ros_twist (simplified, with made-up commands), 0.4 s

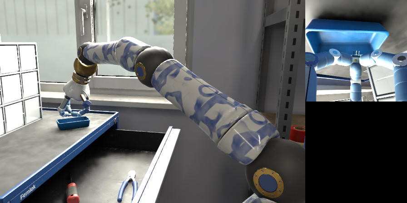R 207 -727 186, 19 -44 -88, 86 -35 36, 8, tips 0 -16 133, 12 8 133, -6 3 131. Camera 472 234 440, -53 -82 -21, -84 55 1

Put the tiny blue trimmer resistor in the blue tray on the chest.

twist: {linear: {x: 0.008, y: 0.010, z: -0.051}, angular: {x: 0.07, y: -0.05, z: 0.01}}
gripper: {position: 0.000}
thumb: {thumb_x: 0.000, thumb_y: 0.000, thumb_z: 0.000}
index: {index_x: 0.000, index_y: 0.000, index_z: 0.000}
middle: {middle_x: 0.000, middle_y: 0.000, middle_z: 0.000}
